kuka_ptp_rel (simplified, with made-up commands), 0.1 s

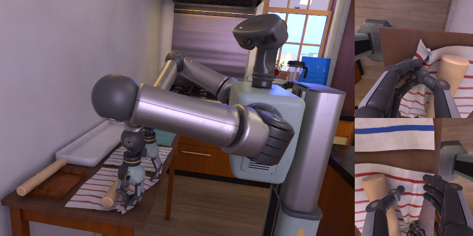R joints 115 22 -124 120 -58 9 3, 430 -100 31, -1 0 -100, -100 0 1, 40, tips 0 -29 145, 23 28 146, 0 28 146, -23 28 147. L joints 106 22 -115 115 -66 6 1, 439 76 18, -1 -1 -100, 100 0 -1, 0, tips 0 8 144, 23 8 141, 0 -8 147, -23 11 141. Torso joints 684. Base. Camera 210 829 545, 12 -96 -27, -99 -14 8

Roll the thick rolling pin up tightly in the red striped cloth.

R: PTP_REL {A1 -0.45, A2 -0.16, A3 -0.12, A4 -0.09, A5 0.13, A6 -0.45, A7 0.04}
R: GRIP(39.5)
